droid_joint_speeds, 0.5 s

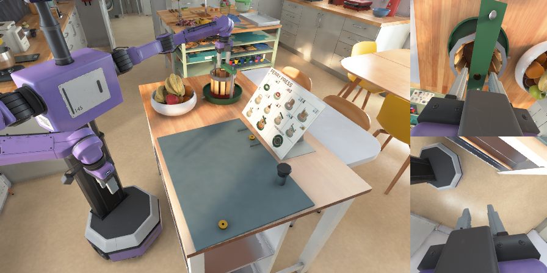R joints 118 59 59 119 -53 -87 -10, 440 -213 1033, 0 8 -100, 100 0 0, 38. L joints 115 85 81 51 -51 -131 -19, 372 743 1131, -1 0 -100, -53 -85 1, 47. Torso joints 829. Base. Camera 999 -469 1674, -41 65 -64, 85 53 -1

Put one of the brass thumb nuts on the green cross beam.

[0.00, 0.00, 0.00, 0.00, 0.00, 0.00, 0.00, 0.60, 0.09, 0.29, -0.03, 0.98, 0.29, -0.21, 1.41, 0.50, 0.000, 0.000, 0.000, 0.000]
